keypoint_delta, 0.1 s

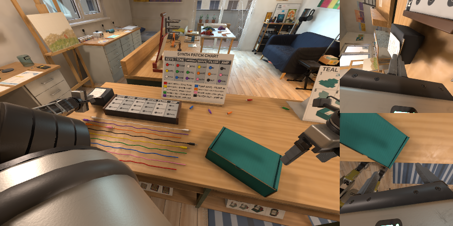R 377 330 175, 0 100 0, 100 0 8, 100. L -470 432 619, -2 37 93, -6 93 -37, 0. Base. Head 43 42. Camera 523, 0 67 74, 100 0 0

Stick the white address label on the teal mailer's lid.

R500499499500501501500501501 L498469489500507496500508497 B500500500 E499500
